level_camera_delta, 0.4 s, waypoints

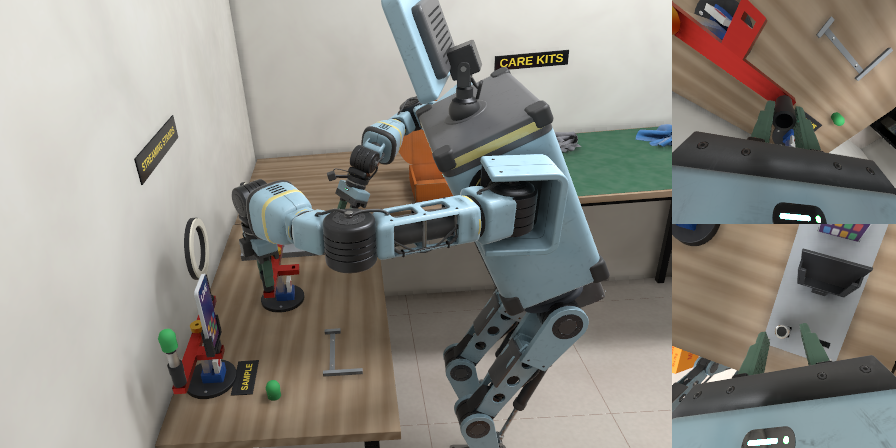R -54 817 1546, -40 89 -22, -50 -1 87, 44. L -229 725 1125, 1 100 -1, 43 -1 -90, 27. Base. Camera 1703, -4 47 88, 100 9 0

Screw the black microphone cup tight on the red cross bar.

R500500500 L501500499500598499473 B500500500
